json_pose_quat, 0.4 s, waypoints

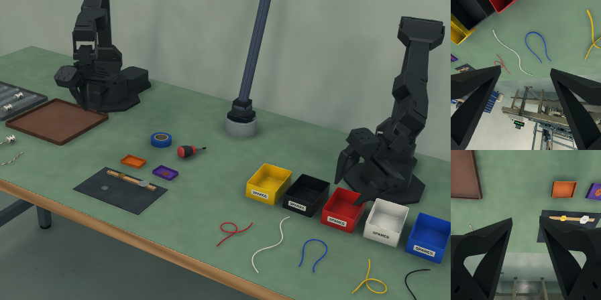R 390 -256 153, -2 2 -100, -12 99 2, 36. L 387 441 149, 30 -42 -86, 53 82 -22, 66. Camera 1419 644 794, -79 -38 -49, -47 88 7
{"right": {"position": [0.390, -0.256, 0.153], "rotation": [0.007, 0.063, -0.998, -0.012], "gripper": 0.036}, "left": {"position": [0.387, 0.441, 0.149], "rotation": [0.204, 0.244, 0.932, -0.174], "gripper": 0.066}}

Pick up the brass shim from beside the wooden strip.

{"right": {"position": [0.408, -0.193, 0.097], "rotation": [0.011, 0.088, -0.996, -0.003], "gripper": 0.033}, "left": {"position": [0.386, 0.344, 0.154], "rotation": [0.309, 0.353, 0.842, -0.268]}}
